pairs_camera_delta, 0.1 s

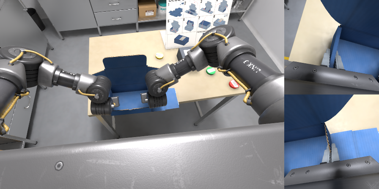R 42 5 781, -8 -6 99, 99 -14 7, 3. L -172 35 760, -6 -5 100, 99 -14 6, 12. Base. Head -6 63. Camera 1579, 0 -45 -89

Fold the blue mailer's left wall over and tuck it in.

R: position x=+0 y=+2 z=+4 rotation rx=+0.5 ry=-0.4 rz=-0.2 grip=-3 | L: position x=+0 y=+5 z=+12 rotation rx=-0.5 ry=-1.0 rz=-0.5 grip=-4 | base forward=+0 left=+0 turn_left=+0.0
